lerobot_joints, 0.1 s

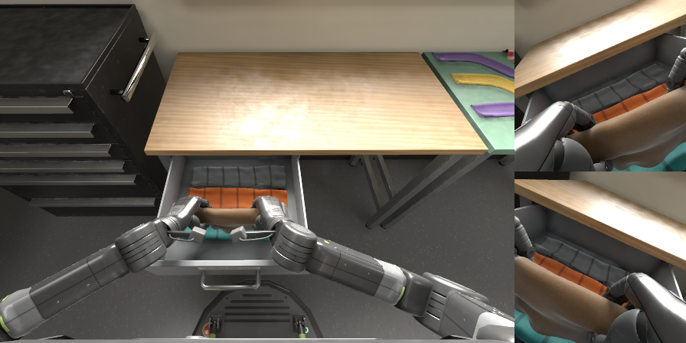R joints 21 26 -66 123 -9 -76 78, 343 5 719, 8 30 -95, 100 0 9, 18, tips 15 30 124, 21 64 125, 4 63 125, -13 61 122, -28 61 109. L joints 6 50 -45 131 2 -56 73, 343 141 719, 9 -31 -95, -100 0 -9, 17, tips 15 -32 123, 21 -63 125, 4 -65 124, -12 -61 122, -28 -63 109. Torso joints 246. Base. Head 0 52. Camera 105 1 1322, 55 0 -84, 0 -100 0
{"right_j1.pos": 21.2, "right_j2.pos": 25.9, "right_j3.pos": -65.9, "right_j4.pos": 122.7, "right_j5.pos": -9.3, "right_j6.pos": -76.0, "right_j7.pos": 77.8, "right_grip.pos": 19, "right_thumb_x.pos": 15.1, "right_thumb_y.pos": 30.0, "right_thumb_z.pos": 124.4, "right_index_x.pos": 21.3, "right_index_y.pos": 63.7, "right_index_z.pos": 125.2, "right_middle_x.pos": 4.0, "right_middle_y.pos": 63.0, "right_middle_z.pos": 124.7, "right_ring_x.pos": -12.7, "right_ring_y.pos": 61.1, "right_ring_z.pos": 122.4, "right_little_x.pos": -27.9, "right_little_y.pos": 60.9, "right_little_z.pos": 108.8, "left_j1.pos": 5.9, "left_j2.pos": 50.1, "left_j3.pos": -45.3, "left_j4.pos": 130.6, "left_j5.pos": 2.2, "left_j6.pos": -56.2, "left_j7.pos": 72.7, "left_grip.pos": 17, "left_thumb_x.pos": 14.7, "left_thumb_y.pos": -32.4, "left_thumb_z.pos": 122.9, "left_index_x.pos": 21.2, "left_index_y.pos": -63.3, "left_index_z.pos": 124.6, "left_middle_x.pos": 4.4, "left_middle_y.pos": -65.0, "left_middle_z.pos": 124.1, "left_ring_x.pos": -12.3, "left_ring_y.pos": -61.5, "left_ring_z.pos": 122.1, "left_little_x.pos": -27.7, "left_little_y.pos": -62.8, "left_little_z.pos": 109.5, "t1.pos": 246.3, "forward.pos": 0.0, "left.pos": 0.0, "turn_left.pos": 0.0, "pan.pos": 0.0, "tilt.pos": 51.9}

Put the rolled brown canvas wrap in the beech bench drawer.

{"right_j1.pos": 21.0, "right_j2.pos": 25.8, "right_j3.pos": -65.8, "right_j4.pos": 122.8, "right_j5.pos": -8.0, "right_j6.pos": -76.7, "right_j7.pos": 77.6, "right_grip.pos": 4, "right_thumb_x.pos": 15.6, "right_thumb_y.pos": 38.6, "right_thumb_z.pos": 122.4, "right_index_x.pos": 21.1, "right_index_y.pos": 59.5, "right_index_z.pos": 124.8, "right_middle_x.pos": 4.0, "right_middle_y.pos": 63.4, "right_middle_z.pos": 124.6, "right_ring_x.pos": -12.3, "right_ring_y.pos": 59.2, "right_ring_z.pos": 122.0, "right_little_x.pos": -27.2, "right_little_y.pos": 60.3, "right_little_z.pos": 108.7, "left_j1.pos": 6.4, "left_j2.pos": 50.4, "left_j3.pos": -45.6, "left_j4.pos": 130.7, "left_j5.pos": 4.6, "left_j6.pos": -57.2, "left_j7.pos": 72.3, "left_grip.pos": 2, "left_thumb_x.pos": 15.7, "left_thumb_y.pos": -36.4, "left_thumb_z.pos": 121.9, "left_index_x.pos": 21.1, "left_index_y.pos": -61.3, "left_index_z.pos": 124.1, "left_middle_x.pos": 4.4, "left_middle_y.pos": -64.9, "left_middle_z.pos": 124.2, "left_ring_x.pos": -12.3, "left_ring_y.pos": -61.4, "left_ring_z.pos": 122.1, "left_little_x.pos": -27.7, "left_little_y.pos": -62.8, "left_little_z.pos": 109.5, "t1.pos": 246.3, "forward.pos": 0.0, "left.pos": 0.1, "turn_left.pos": 0.0, "pan.pos": -0.1, "tilt.pos": 51.9}
